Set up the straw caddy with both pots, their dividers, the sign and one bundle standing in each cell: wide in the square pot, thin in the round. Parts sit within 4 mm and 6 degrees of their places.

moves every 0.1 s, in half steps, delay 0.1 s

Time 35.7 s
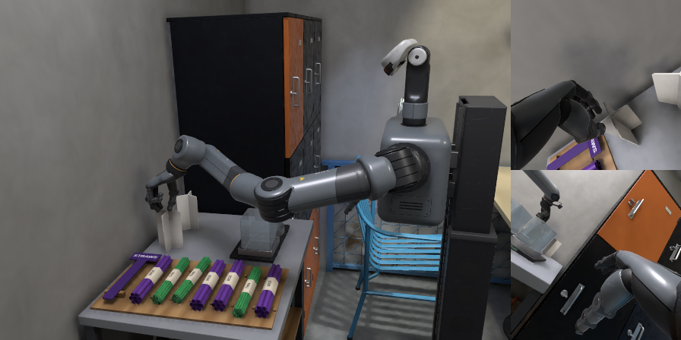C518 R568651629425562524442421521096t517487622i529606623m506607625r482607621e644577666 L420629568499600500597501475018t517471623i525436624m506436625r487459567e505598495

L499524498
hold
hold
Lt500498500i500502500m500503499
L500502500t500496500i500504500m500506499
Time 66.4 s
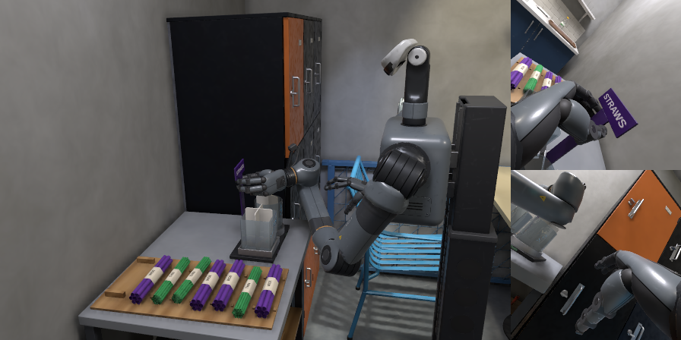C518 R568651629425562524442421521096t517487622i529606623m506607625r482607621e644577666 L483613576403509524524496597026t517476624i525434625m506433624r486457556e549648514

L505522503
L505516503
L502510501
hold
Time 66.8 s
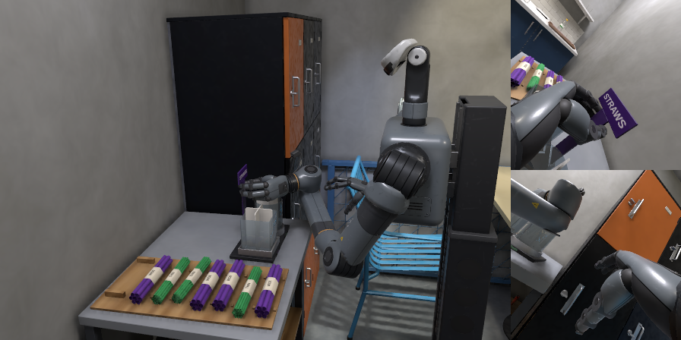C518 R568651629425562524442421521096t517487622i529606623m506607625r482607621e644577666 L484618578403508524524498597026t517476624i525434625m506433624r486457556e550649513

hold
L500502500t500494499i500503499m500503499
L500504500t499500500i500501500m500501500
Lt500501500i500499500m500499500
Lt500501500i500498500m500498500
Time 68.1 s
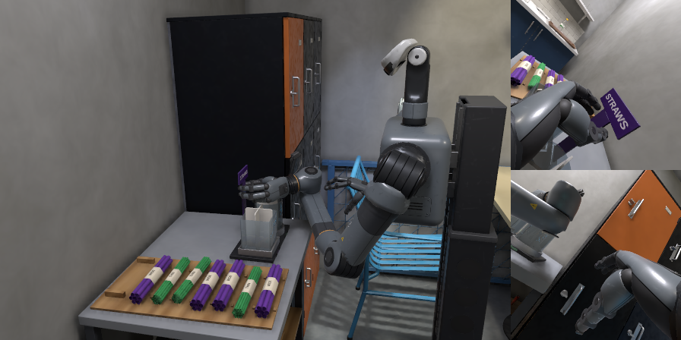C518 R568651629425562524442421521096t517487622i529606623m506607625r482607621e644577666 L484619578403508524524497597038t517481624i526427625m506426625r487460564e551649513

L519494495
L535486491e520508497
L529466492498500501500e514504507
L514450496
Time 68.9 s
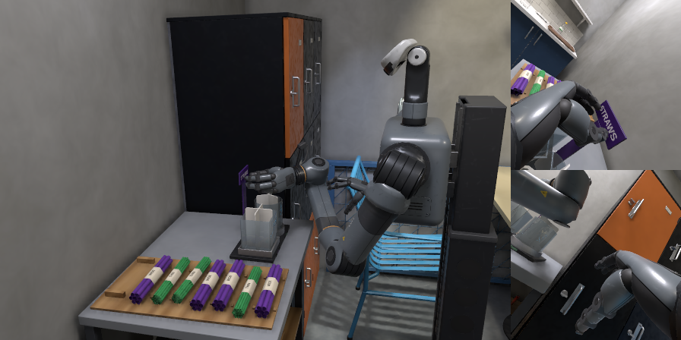C518 R568651629425562524442421521096t517487622i529606623m506607625r482607621e644577666 L490611577403508524524498597038t517481624i526427625m506426625r487460566e552649515

B499500500
B490500499
B475500496
B460500493
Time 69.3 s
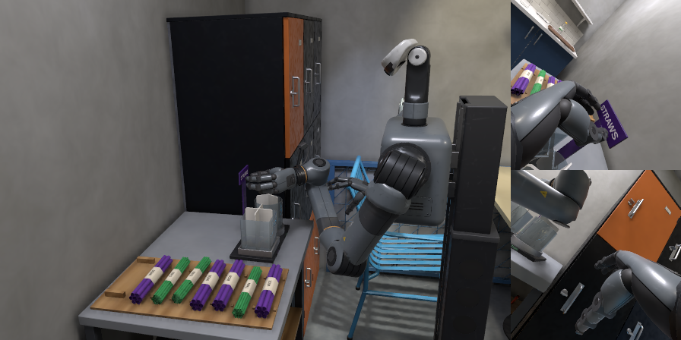C518 R570651629426562525442422521096t517487622i529606623m506607625r482607621e646577666 L491611577404509525525498597038t517481624i526427625m506426625r487460566e553649514

B452500493
B452500493
B459500494
B474500496
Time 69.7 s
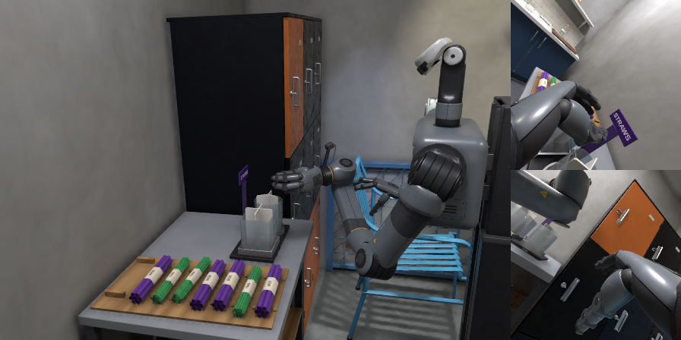C518 R593651622426561527443421523096t517487622i529606623m506607625r482607621e667577658 L513610572404508527527498596038t517481624i526427625m506426625r487460566e570649509

hold
hold
hold
hold
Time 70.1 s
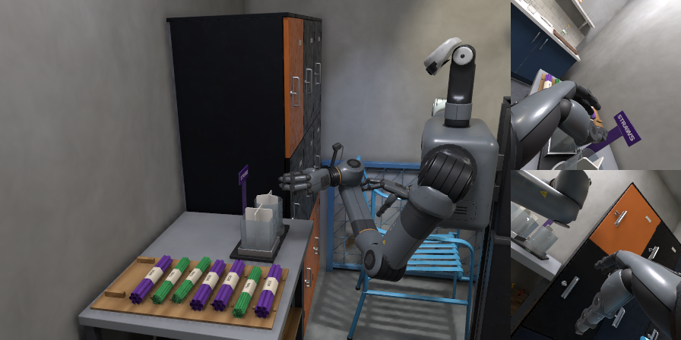C518 R596651621426562527443421523096t517487622i529606623m506607625r482607621e673577656 L515611571404508527527498596038t517481624i526427625m506426625r487460566e576649507

hold
hold
hold
hold
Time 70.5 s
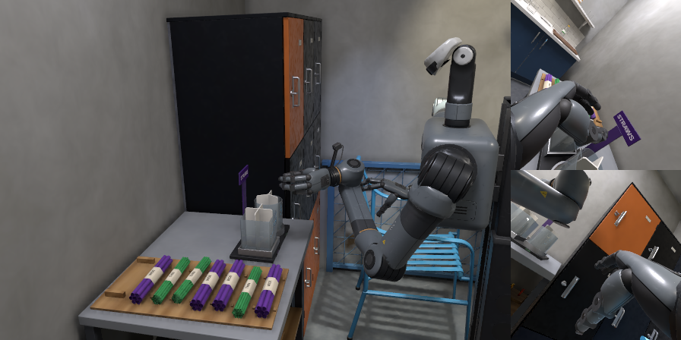C518 R596651621426562527443421523096t517487622i529606623m506607625r482607621e673577656 L516611571404508527527498596038t517481624i526427625m506426625r487460566e576649507

hold
hold
L490486484498504499500t500501500i500498500m500498500
L477474467493508496500
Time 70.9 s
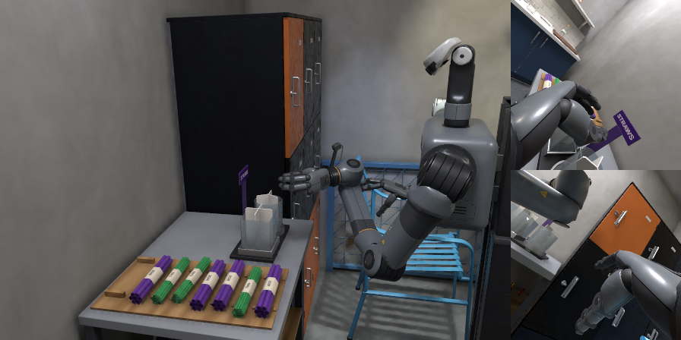C518 R596651621426562527443421523096t517487622i529606623m506607625r482607621e673577656 L516610571404508528528498596038t517481624i526427625m506426625r487460566e576649508

L464476448486516493500
L455486437481524491500
L451496432478526487500e488508408
L453504430476528488500e493502401
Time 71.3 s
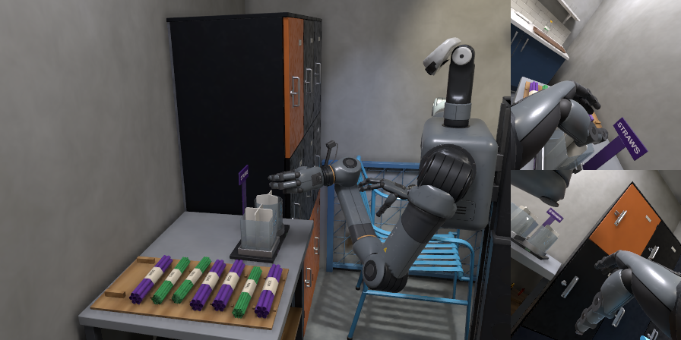C518 R596651621426562527443421523096t517487622i529606623m506607625r482607621e674577656 L507607560410518539541507591040t517481624i526425625m506424625r487460566e574651497

L454514434476528488500e503498400
L454518434476528488500e509492399
L454520435479526489500e510486402
L454524435476526488500e510480404
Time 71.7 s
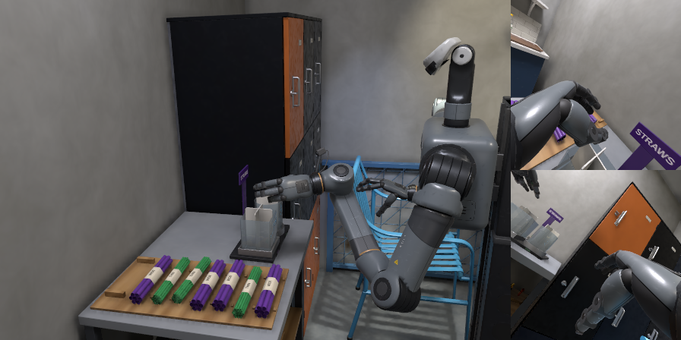C518 R596651621426562527443421523096t517487622i529606623m506607625r482607621e673577656 L498610547422534553560517578040t517481624i526425625m506424625r487460566e573650475

L454526435476528488500e513474406
L455526437478528487500e512466410
L453528438476528488500e511458415
L453530438476526488500e508450419
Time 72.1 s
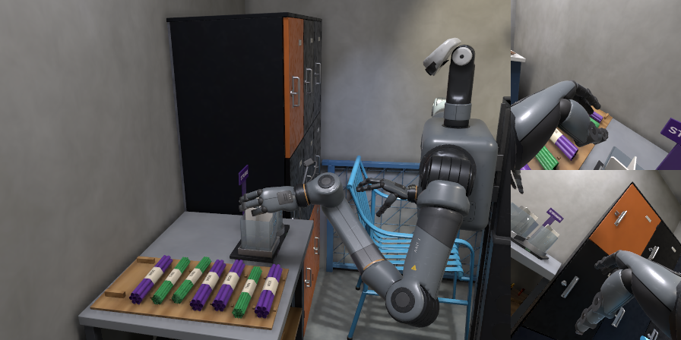C518 R596651621426562527443421523096t517487622i529606623m506607625r482607621e673577656 L488616533438551560577523560040t517481624i526425625m506424625r487460566e576645455

L455532439476526488500
L455532439476528488500
L453532440478528487500
L456532441478526487500
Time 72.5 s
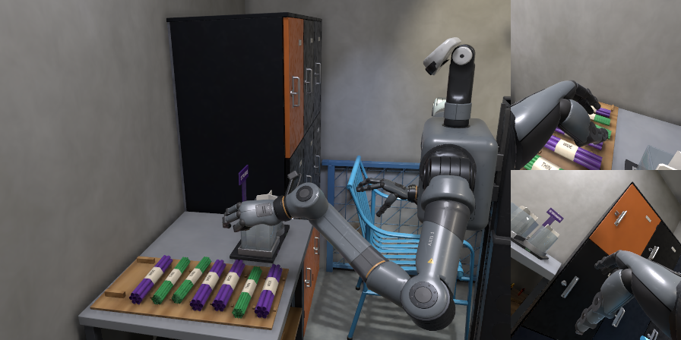C518 R596651621426562527443421523096t517487622i529606623m506607625r482607621e674577656 L479623521456566561589524538040t517481624i526425625m506424625r487460566e577633439

L456534441476526488500e486418446
L456534441476526488500
L454534442476526488500
L454534444476528488500
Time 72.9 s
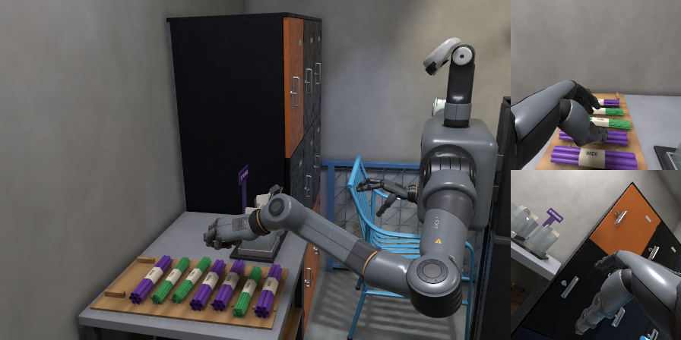C518 R596651621426562527443421523096t517487622i529606623m506607625r482607621e673577656 L470631508475580555597520515040t517481624i526425625m506424625r487460566e574616427

L456534443476528486500
L456534443478526487500
L456538443478526487500
L457542445476526488500
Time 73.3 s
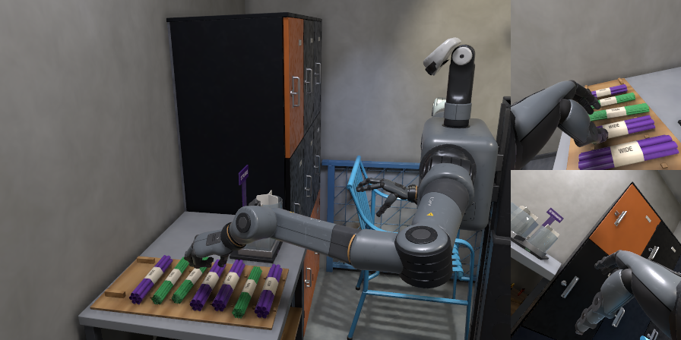C518 R596651621426562527443421523096t517487622i529606623m506607625r482607621e673577656 L461639496493590544599512492040t517481624i526425625m506424625r487460566e567599425

L464544456481520492500
L475544469490512494500
L489530482495506497500
hold
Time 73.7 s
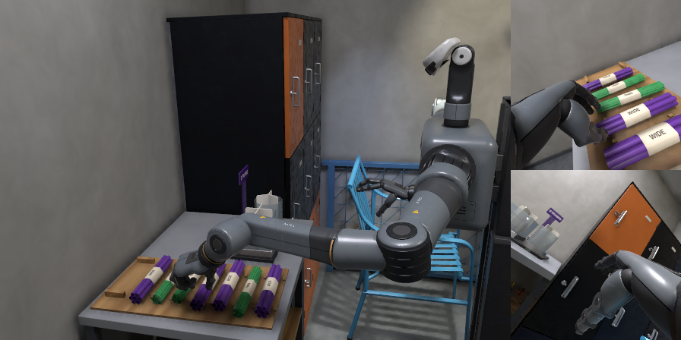C518 R596651621426562527443421523096t517487622i529606623m506607625r482607621e673577656 L454648487504594534598504478040t517481624i526425625m506424625r487460566e559599429

hold
hold
hold
hold
L501522502498500501500
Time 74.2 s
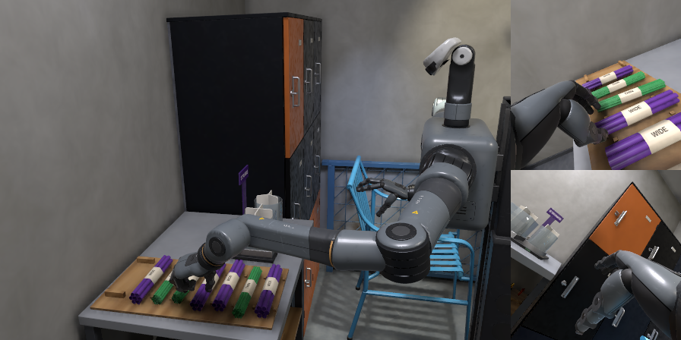C518 R596651621426562527443421523096t517487622i529606623m506607625r482607621e673577656 L454648486504594533597504478040t517481624i526425625m506424625r487460566e559599430

L502542506496502501500
L502548506
L501540502
L499522498
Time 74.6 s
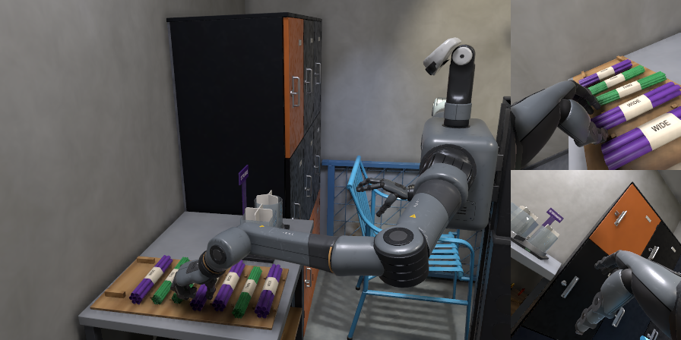C518 R596651621426562527443421523096t517487622i529606623m506607625r482607621e673577656 L454655487504595532597504477040t517481624i526425625m506424625r487460566e559603431

L500506500
hold
hold
hold
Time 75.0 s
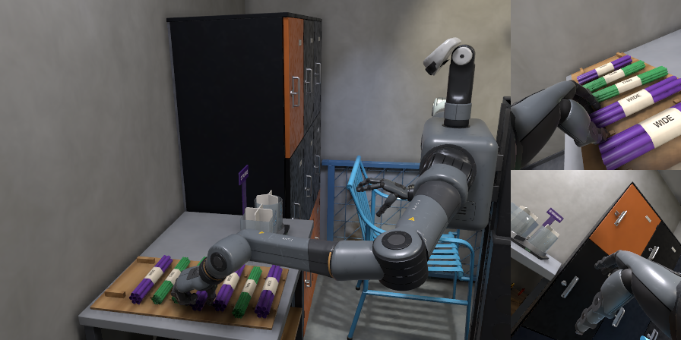C518 R596651621426562527443421523096t517487622i529606623m506607625r482607621e673577656 L454658487504595532597504477040t517481624i526425625m506424625r487460566e559604431

hold
L500500500t500494500i499506500m500505500
L500502500
Lt500494500i499506500m500505500
Lt500498500i500502500m500501500
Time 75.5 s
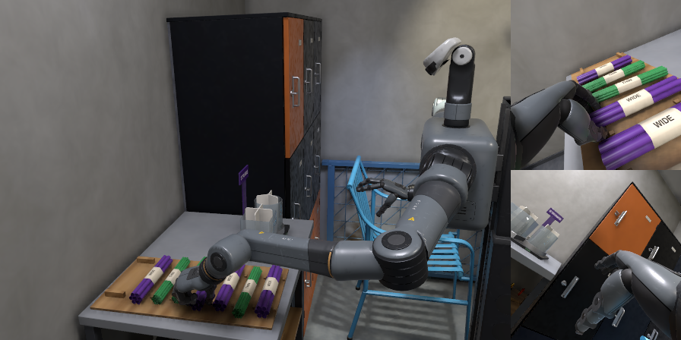C518 R596651621426562527443421523096t517487622i529606623m506607625r482607621e673577656 L454658487504595532597504477033t517478624i526429625m506428625r487460566e559604431

Lt500493498i500504499m500502499
Lt501488497i500506498m500504498r500500497
Lt501485496i499508498m500506498
L500496500r500500497
L500470500499500502500r500500497
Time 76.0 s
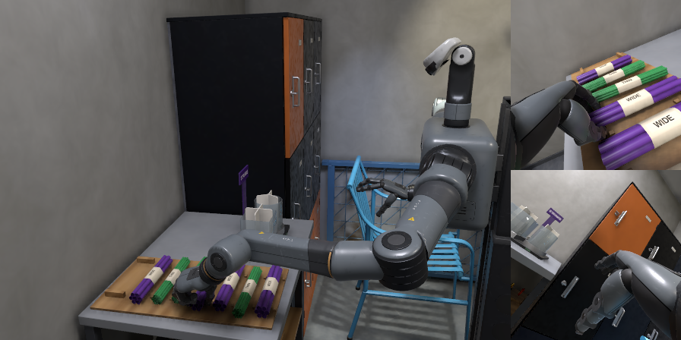C518 R596651621426562527443421523096t517487622i529606623m506607625r482607621e673577656 L454659487504595532597504477031t517477623i526429625m506428624r487460564e559604431

L500440500497504505500t501487497r500500497
L503416503490510511500
L506404509484514519500r500500497
L508404514481518523500
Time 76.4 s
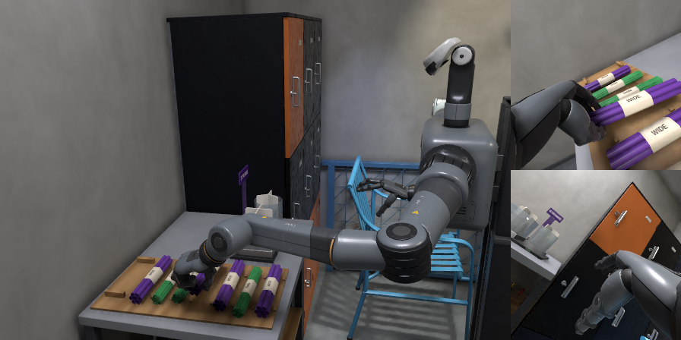C518 R596651621426562527443421523096t517487622i529606623m506607625r482607621e673577656 L454645487499596527596509472031t517476623i526429625m506428624r487460561e559599429

L509412520479520524500e507450488
L512414524480522526500r500499498
L516420529480522526500
L519422534480520526500
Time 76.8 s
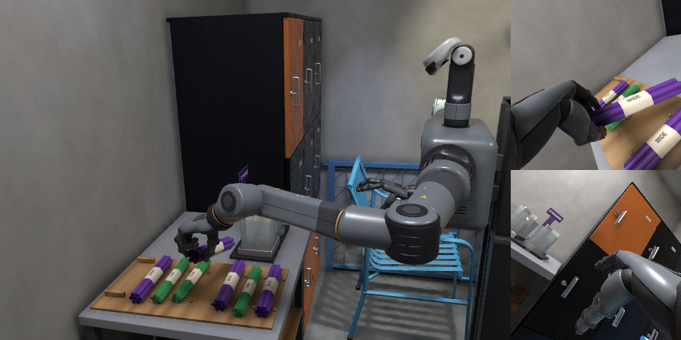C518 R596651621426562527443421523096t517487622i529606623m506607625r482607621e674577656 L456626491484598513587521456031t517476623i526429625m506428624r487459558e561589426

L520422538480520526500t502487497r500499499
L522428544479520524500
L523430550479522524500
L526436553480522526500
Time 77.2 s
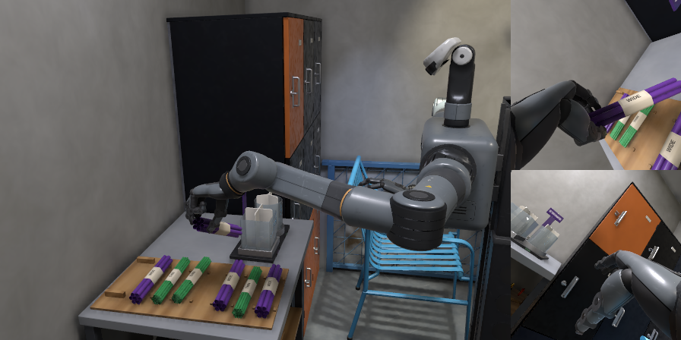C518 R596651621426562527443421523096t517487622i529606623m506607625r482607621e673577656 L460610500466594502575528440031t517476623i526429625m506428624r487458557e562582426

L529440556480520526500
L530446560480520526500
L531448564480522526500
L534452568480522526500
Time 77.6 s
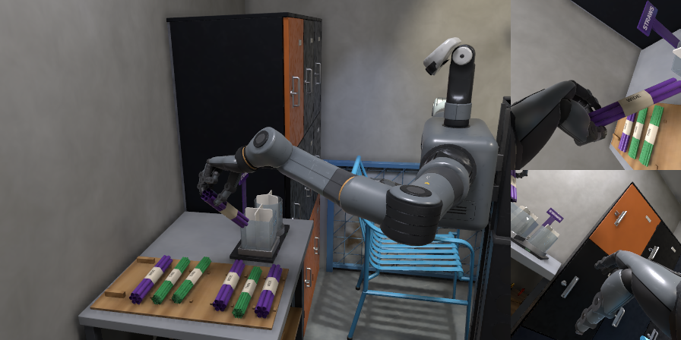C518 R596651621426562527443421523096t517487622i529606623m506607625r482607621e673577656 L466597512448585494559531425031t517476623i526429625m506428624r486458557e560580427

L535454569480522526500
L535460569479520524500
L535462569479520524500
L536466573480522526500
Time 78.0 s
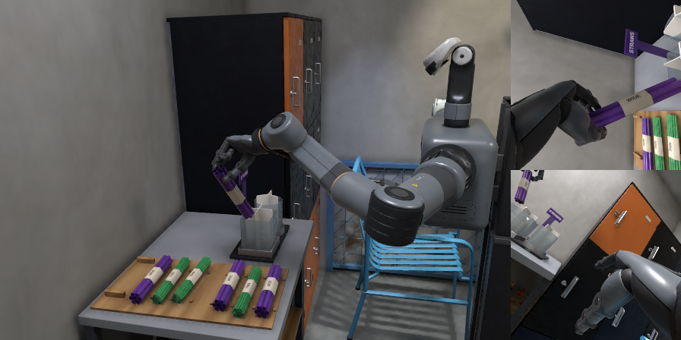C518 R596651621426562527443421523096t517487622i529606623m506607625r482607621e673577656 L473587526432573491541527413031t517476623i526429625m506428624r486458557e554582431

L536468573480522526500
L536472573480522526500
L536474573480520526500
L538478575480520526500
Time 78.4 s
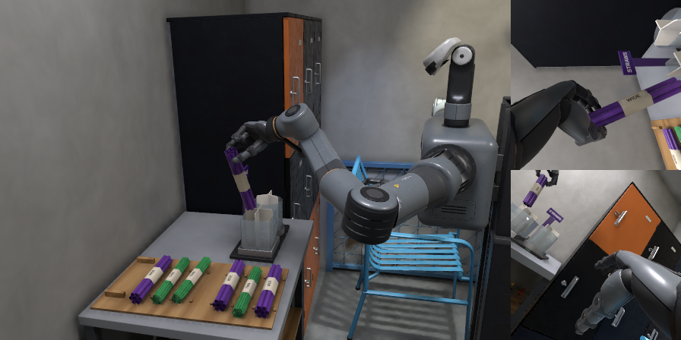C518 R596651621426562527443421523096t517487622i529606623m506607625r482607621e674577656 L480580542418557493522519404031t517476623i526429625m506428624r486458557e546584439

L539480577480522526500
L539486579480522526500
L539496577482520525500
L531520562486514518500e476508543
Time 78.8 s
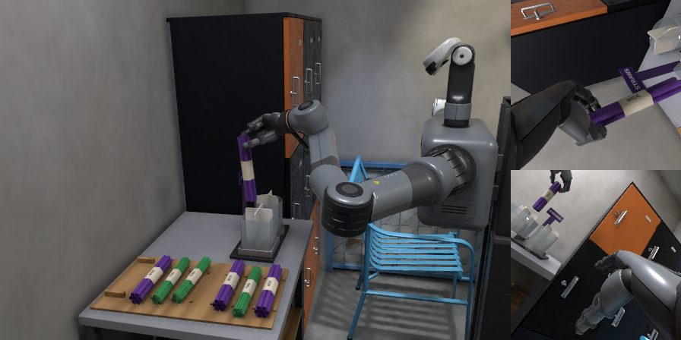C518 R596651621426562527443421523096t517487622i529606623m506607625r482607621e674577656 L488575559408539499504506400031t517476623i526429625m506428624r486458557e537586451

L519538542490508511500
L509530520
L503512505501502502500
hold
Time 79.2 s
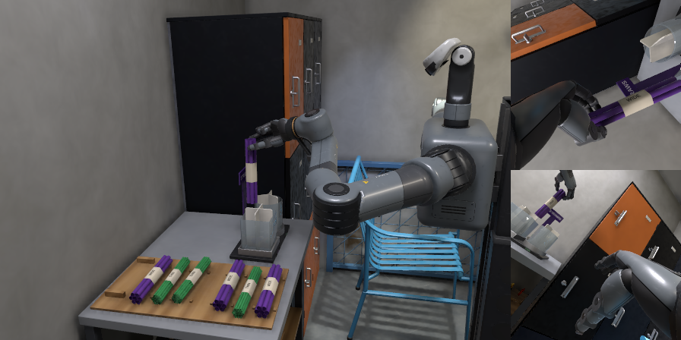C518 R596651621426562527443421523096t517487622i529606623m506607625r482607621e673577656 L491581567405532501499501400031t517476623i526429625m506428624r486458557e534588458

hold
hold
hold
L499504498499500498500
L501508496501500496500
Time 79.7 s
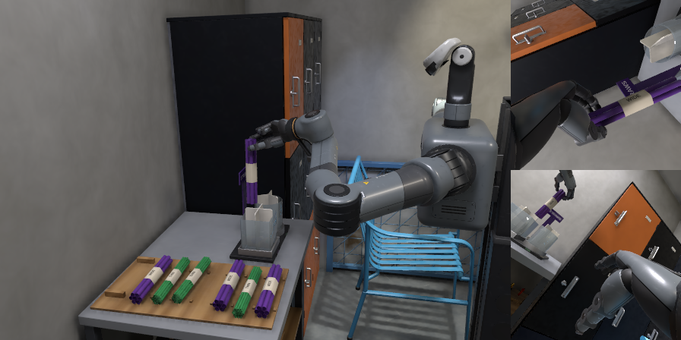C518 R596651621426562527443421523096t517487622i529606623m506607625r482607621e673577656 L491581567405532502498501400031t517476623i526429625m506428624r486458557e534589457

L501514498
L501520498
L501526496
L502532493
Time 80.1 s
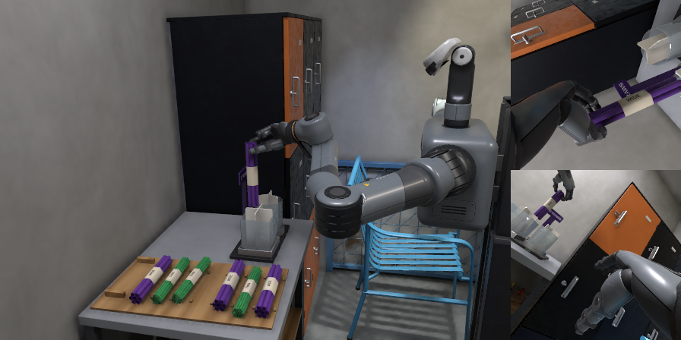C518 R596651621426562527443421523096t517487622i529606623m506607625r482607621e673577656 L492584567406533502498502400031t517476623i526429625m506428624r486458557e534590456

L503544495
L502558499
L499576502
L495590505
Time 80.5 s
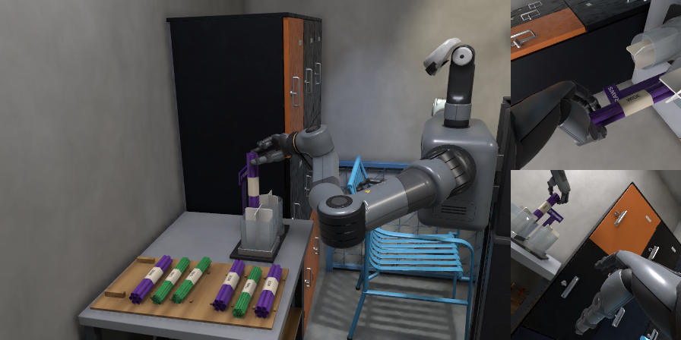C518 R596651621426562527443421523096t517487622i529606623m506607625r482607621e673577656 L492593566406534502498501400031t517476623i526429625m506428624r486458557e536595455

L497588503
L500572500
L502550499
L502530499
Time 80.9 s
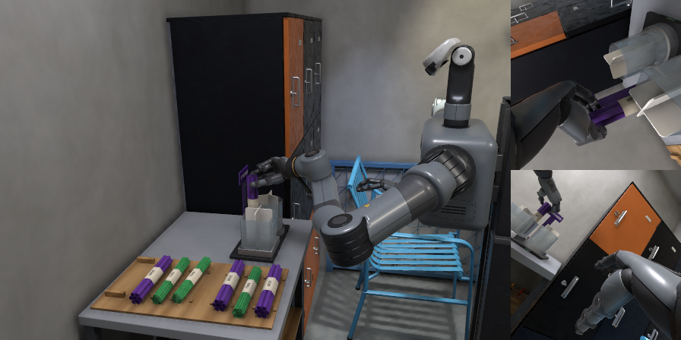C518 R596651621426562527443421523096t517487622i529606623m506607625r482607621e673577656 L491611566406534502499501400031t517476623i526429625m506428624r486458557e539605454

L500514500
hold
hold
hold
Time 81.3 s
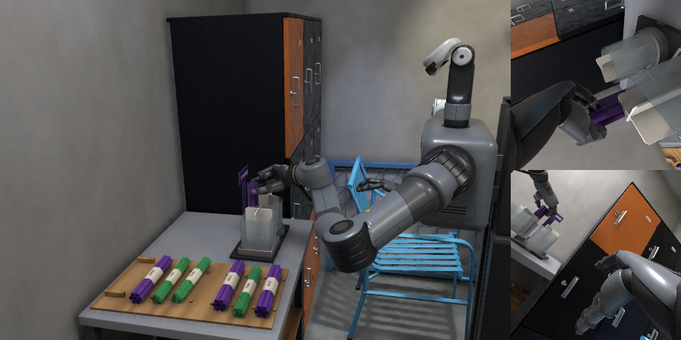C518 R596651621426562527443421523096t517487622i529606623m506607625r482607621e673577656 L491615567406533502499501400031t517476623i526429625m506428624r486458557e540608454

L501500502
L499502502
L499504502
L498504501
L500504500
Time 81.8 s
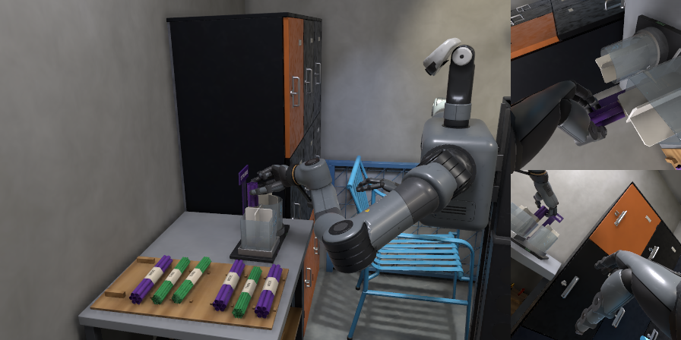C518 R596651621426562527443421523096t517487622i529606623m506607625r482607621e673577656 L491616567406533502499501400031t517476623i526429625m506428624r486458557e540608454

hold
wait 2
Lt501494499i500504499m500503499
L500502500t499500500i500501500m500501500e499494496
Lt500501500i500499500m500499500
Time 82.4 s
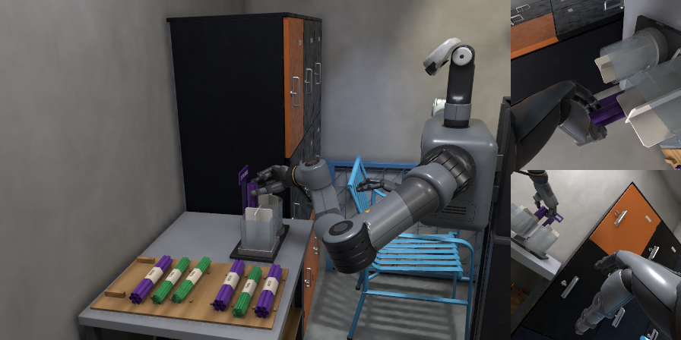C518 R596651621426562527443421523096t517487622i529606623m506607625r482607621e673577656 L491616567406533502499501400032t517477623i526429625m506428624r486458557e540608454

Lt500501500i500498500m500498500
Lt501501500i500497500m500497500
Lt501502500i500497500m500497500
hold
L502496499t500502500m500499500r500501504
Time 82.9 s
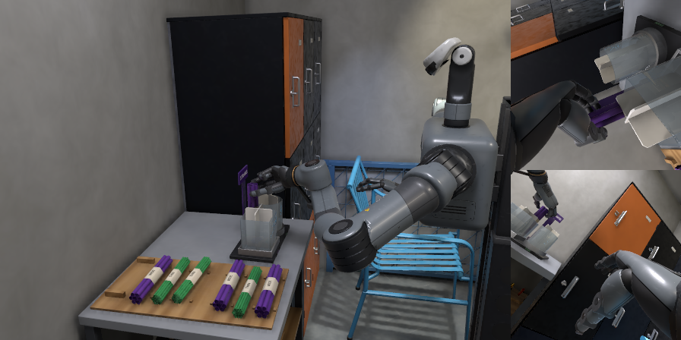C518 R596651621426562527443421523096t517487622i529606623m506607625r482607621e673577656 L491616567406533502498501400037t517479624i526426625m506425624r486458557e540608454

L508474500r500502506
L514448498t500502500r500502508
L514430496505494495500
L506424492509486487500r500500504
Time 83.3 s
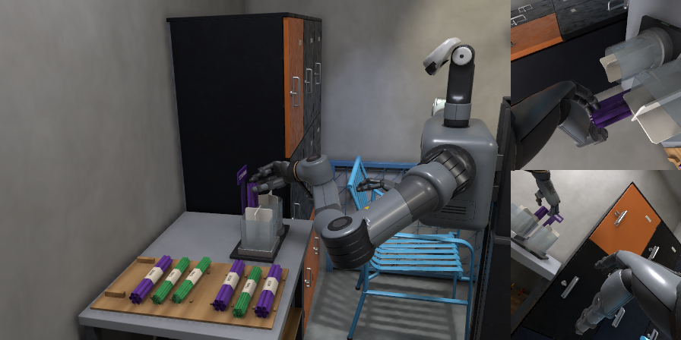C518 R596651621426562527443421523096t517487622i529606623m506607625r482607621e673577656 L493611567406533502498501400040t517481624i526425625m506424624r487460562e539605454

L488434485514480482500
L471452477517478477500
L456474468517476477500
L449490462517474477500
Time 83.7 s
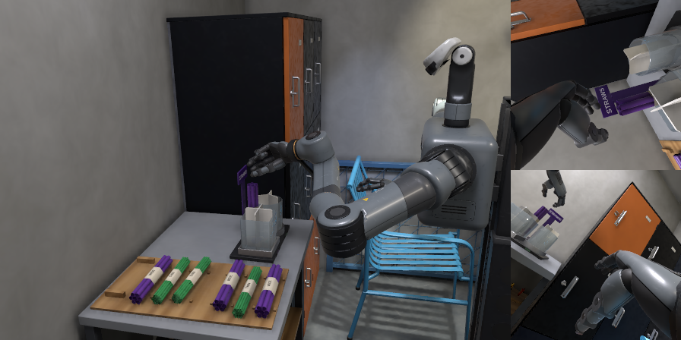C518 R596651621426562527443421523096t517487622i529606623m506607625r482607621e673577656 L491598564411545494512510401041t517482624i526425625m506424624r487460566e536600457

L445506463517474477500
L445514465519476477500e504502493
L448520466519476478500e506504490
L450524466517476479500
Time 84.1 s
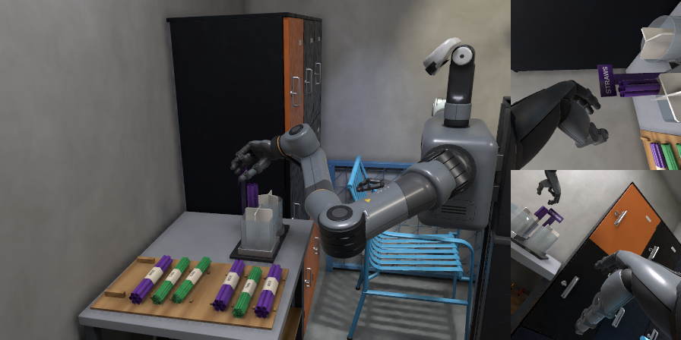C518 R596651621426562527443421523096t517487622i529606623m506607625r482607621e673577656 L480599555423562486532519407041t517482624i526425625m506424624r487460566e537600456

L450528468517476477500
L453532469517476477500
L455536470517476477500
L455540470517476477500
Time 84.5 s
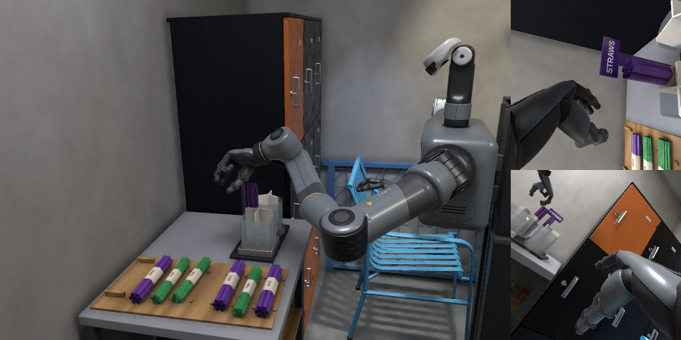C518 R596651621426562527443421523096t517487622i529606623m506607625r482607621e673577656 L470605548437576482552523418041t517482624i526425625m506424624r487460566e537602455

L457542472517474479500
L462546473517474479500
L465548476517476477500
L467550478517476477500
